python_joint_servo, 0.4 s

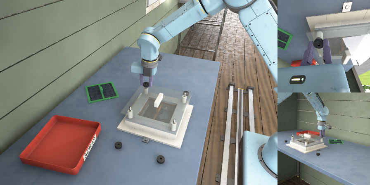R joints 39 44 33 94 -46 60 -106, 583 -162 98, -1 0 -100, -99 -11 1, 26. Torso joints 489. Base. Camera 337 546 585, 31 -75 -58, -92 -38 0
arm.servo_j([0.674, 0.769, 0.584, 1.647, -0.801, 1.044, -1.846])
arm.gripper.move(0.026)
torso.move(0.489)
base.move(0.000, 0.000, 0.000)

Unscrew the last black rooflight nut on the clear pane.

arm.servo_j([0.766, 0.819, 0.722, 1.629, -0.933, 1.110, -2.421])
arm.gripper.move(0.041)
